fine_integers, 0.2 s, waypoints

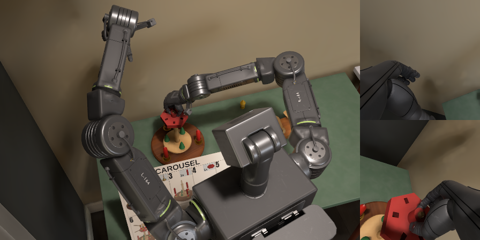R 550 -20 219, 1 2 -100, 80 59 2, 9, tips 11 24 104, 13 53 104, 5 38 52, -9 36 47, -18 35 43. L 580 102 588, 0 0 -100, -100 0 0, 81, tips 13 10 103, 18 -89 104, 3 -90 105, -11 -90 102, -24 -88 86. Base. Camera -310 340 1439, 54 -24 -80, -48 -87 -6
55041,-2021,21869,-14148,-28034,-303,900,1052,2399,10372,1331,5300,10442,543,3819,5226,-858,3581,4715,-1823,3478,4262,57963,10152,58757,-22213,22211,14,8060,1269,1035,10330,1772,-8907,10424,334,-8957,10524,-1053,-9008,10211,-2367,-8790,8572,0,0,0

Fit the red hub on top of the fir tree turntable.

55059,-2119,20597,-14150,-27988,-221,0,1647,5215,9183,1767,2697,9187,540,3821,5218,-869,3602,4711,-1777,3433,4294,58134,10149,58700,-22222,22220,26,8060,1269,1035,10330,1772,-8907,10424,334,-8957,10524,-1053,-9008,10211,-2367,-8790,8572,3,3,-1
